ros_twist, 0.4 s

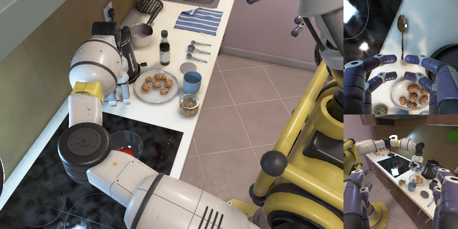R 391 -397 403, 38 88 -29, 92 -39 3, 202, tips 29 -117 235, 29 116 235, -29 116 235, -29 -116 235. L 821 41 27, 0 0 -100, 73 -69 0, 22, tips 30 24 211, 29 -23 210, -29 -23 210, -29 23 210. Camera 177 545 919, 35 -50 -79, -81 -59 1

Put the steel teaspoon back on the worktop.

right_twist: {linear: {x: 0.000, y: 0.000, z: 0.000}, angular: {x: 0.00, y: 0.00, z: 0.00}}
right_gripper: {position: 0.202}
right_thumb: {thumb_x: 0.000, thumb_y: 0.000, thumb_z: 0.000}
right_index: {index_x: 0.000, index_y: 0.000, index_z: 0.000}
right_middle: {middle_x: 0.000, middle_y: 0.000, middle_z: 0.000}
right_ring: {ring_x: 0.000, ring_y: 0.000, ring_z: 0.000}
left_twist: {linear: {x: -0.041, y: 0.017, z: 0.181}, angular: {x: -0.20, y: -0.50, z: 0.01}}
left_gripper: {position: 0.022}
left_thumb: {thumb_x: 0.000, thumb_y: 0.000, thumb_z: 0.000}
left_index: {index_x: 0.000, index_y: 0.000, index_z: 0.000}
left_middle: {middle_x: 0.000, middle_y: 0.000, middle_z: 0.000}
left_ring: {ring_x: 0.000, ring_y: 0.000, ring_z: 0.000}
